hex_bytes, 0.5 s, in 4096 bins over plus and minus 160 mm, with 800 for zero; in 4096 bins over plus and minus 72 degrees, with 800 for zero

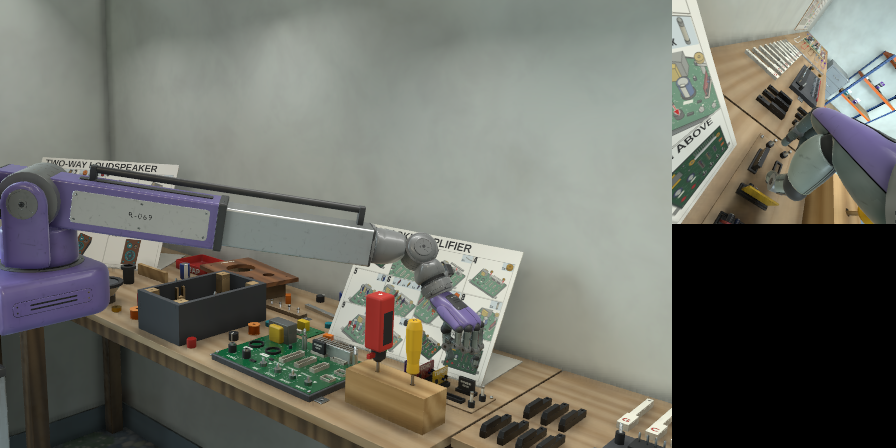R 269 565 1418, 0 100 0, 73 0 -68, 23, tips 15 18 122, 15 76 123, 7 36 87, -8 31 78, -18 32 70. Base. Camera 646, 1 21 98, 100 -3 0

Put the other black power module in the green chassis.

8598408E9800800800C1C800800800800800800800800800800800800800800800800800800
